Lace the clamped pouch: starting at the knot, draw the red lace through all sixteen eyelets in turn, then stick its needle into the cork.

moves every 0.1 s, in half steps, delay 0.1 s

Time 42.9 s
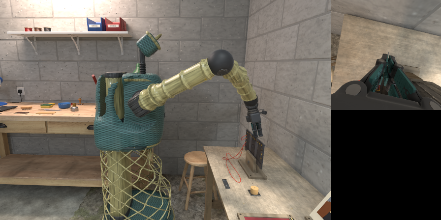C512 R653607564532594489471499404003e561495495

R553482459485588474500e528464593
R543484455483596479500e537478602
R531488458484600486500e541496602
R516490465485604492500e545514596
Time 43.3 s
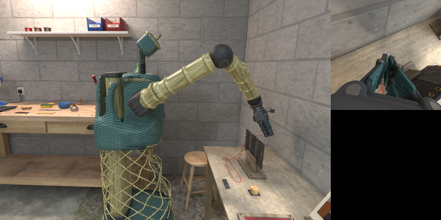C512 R662603555528586457416500446003e568490514

R505490473488606497500e544528585
R493492486490606498500e541536571
R482492500494606501500e538544555
R475492512496606502500e534546537
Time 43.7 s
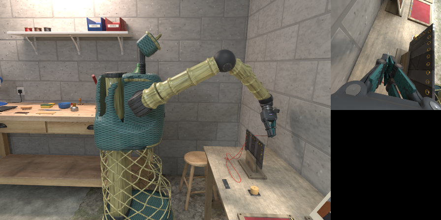C512 R661601551487583445403500523003e577498529

R473494522498606501500e528546522
R471496527501606502500e521540506
R470498535503606501500e512532488
R471498541502602499500e503518474
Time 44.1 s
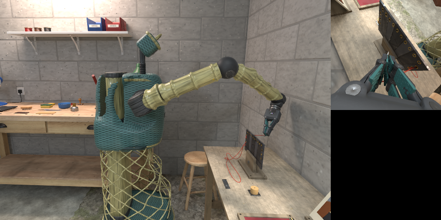C512 R655601557453583471448501586003e581506530

R472498543502594499500e493504463
R471498536502578499500e486490458
R468498522502550499500
R472496511502524499500
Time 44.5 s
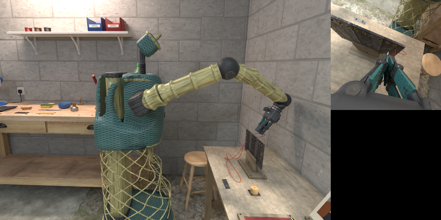C512 R649601564446584500501501600003e578504523

R485496505
hold
R501500502
hold
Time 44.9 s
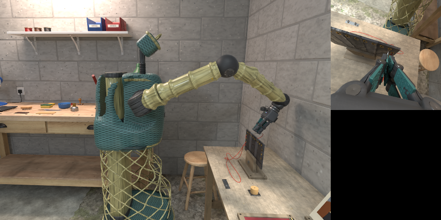C512 R647600565446584503505500600003e577502521

R496498502
R495498503501502497500
R493500504
R488500503501500502500
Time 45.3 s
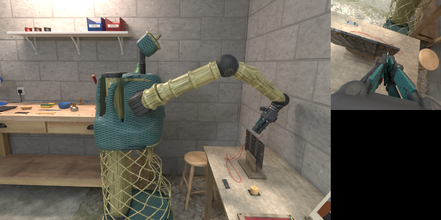C512 R646600565447585504506500600003e576501521

R487500502501500506500
R489500501501500511500
R489502501501500515500
R489504501500500518500
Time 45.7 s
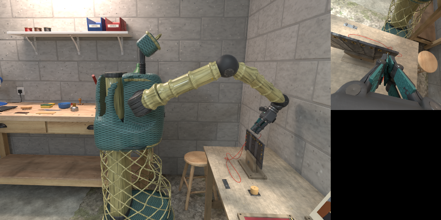C512 R643601566441580504506499600003e577503521

R489506501501500520500
R489504501502500521500
R487504502501500524500
R492502502501500520500
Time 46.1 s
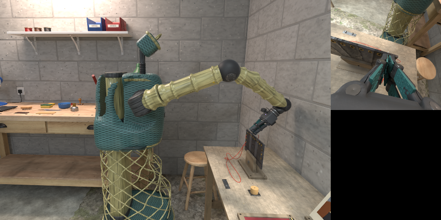C512 R641602566428570505506500600003e581510524

R496500502
hold
R498498501
R500500500500500500512
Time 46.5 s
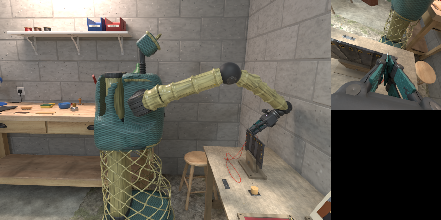C512 R640602566426567505506500600003e582511524

hold
hold
hold
hold
